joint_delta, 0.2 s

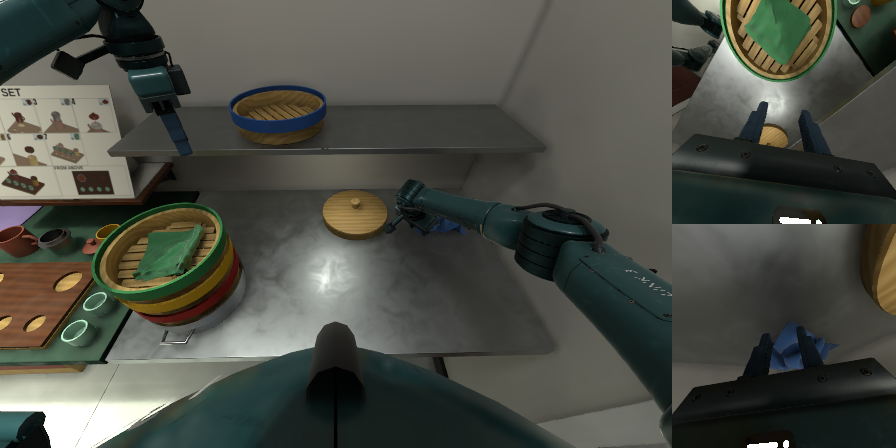R joints 68 18 -94 47 -129 67 -88, 640 -259 45, 30 -37 -88, 76 65 -1, 35. L joints 102 43 -82 77 95 -107 -24, 529 279 392, 0 0 -100, 86 51 0, 44. Torso joints 480. Base. Head 0 46. Camera 110 0 609, 70 0 -72, 0 -100 0

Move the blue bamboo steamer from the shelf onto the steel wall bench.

R500500500501500500500500 L520436482449511509429500 B500500500 E501500
